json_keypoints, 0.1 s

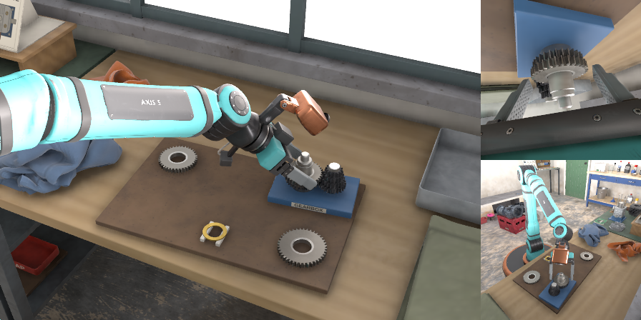R 614 -358 874, 38 -60 -70, 84 54 0, 89. Camera -295 -567 1642, 73 27 -63, 35 -94 -1
{"arm": {"points": [567.5, -286.2, 958.4, 567.8, -387.8, 874.5, 659.3, -329.0, 874.2]}}

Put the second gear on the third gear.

{"arm": {"points": [554.1, -245.8, 976.5, 553.6, -351.4, 893.2, 653.2, -281.7, 893.0]}}
